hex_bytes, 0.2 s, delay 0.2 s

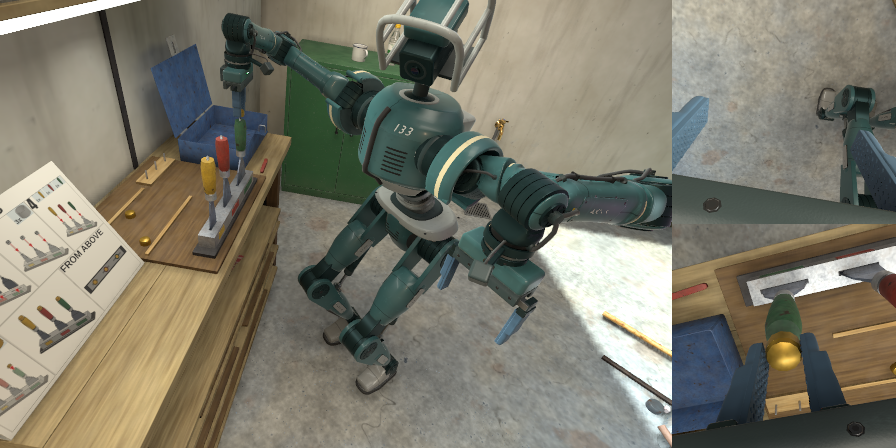R -215 431 1025, -1 100 1, -11 1 -99, 26. L 277 437 386, 0 100 0, -55 0 83, 110. Base. Camera 1481, 8 61 79, 99 -13 0

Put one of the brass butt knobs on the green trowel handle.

804804838800800800FD5800800800800800800000800800800
